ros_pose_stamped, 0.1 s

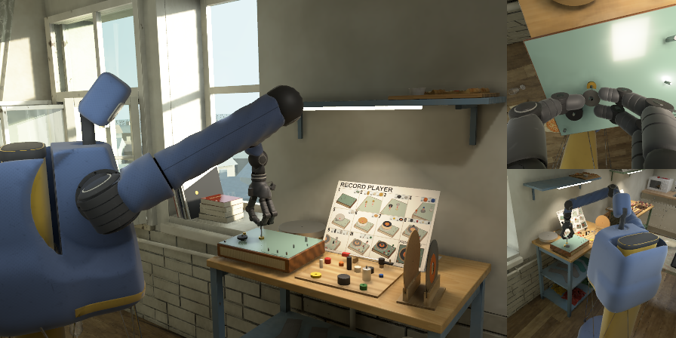R 686 128 124, 0 0 -100, 21 -98 0, 17, tips 0 -22 159, 15 20 160, -15 15 160. Base. Camera -71 -1486 623, 41 90 -15, 91 -42 -3
pose: {position: {x: 0.6858, y: 0.1276, z: 0.1238}, orientation: {x: 0.994, y: 0.108, z: 0.001, w: 0.001}}
gripper: {position: 0.0167}
thumb: {thumb_x: 0.0000, thumb_y: -0.0220, thumb_z: 0.1592}
index: {index_x: 0.0152, index_y: 0.0197, index_z: 0.1598}
middle: {middle_x: -0.0152, middle_y: 0.0147, middle_z: 0.1599}
base: {forward: 0.0000, left: 0.0000, turn_left: 0.000}

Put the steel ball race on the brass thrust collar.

pose: {position: {x: 0.6862, y: 0.1278, z: 0.1177}, orientation: {x: 0.994, y: 0.108, z: 0.001, w: 0.001}}
gripper: {position: 0.0021}
thumb: {thumb_x: 0.0000, thumb_y: -0.0136, thumb_z: 0.1546}
index: {index_x: 0.0152, index_y: 0.0107, index_z: 0.1550}
middle: {middle_x: -0.0152, middle_y: 0.0080, middle_z: 0.1567}
